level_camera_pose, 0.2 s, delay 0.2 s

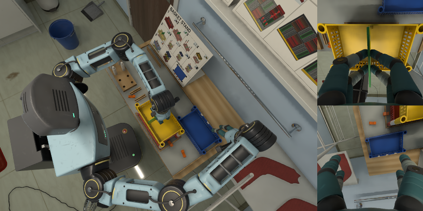R 301 697 66, 0 100 0, -39 0 92, 112, tips 19 -66 131, 19 66 131, -19 66 131, -19 -66 131. L 39 806 209, -1 100 2, 54 2 -84, 0, tips 18 5 131, 19 -9 131, -19 -8 131, -19 6 130. Base. Camera 1066, 4 95 31, 100 -4 0
R575674267500600500461500592112t500500500i500500500m500500500r500500500 L510701302499600502554502416000t500500500i500500500m500500500r500500500 B500500500

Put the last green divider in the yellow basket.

L510702302496600508552509415000t500488494i500520490m500519491r500483491
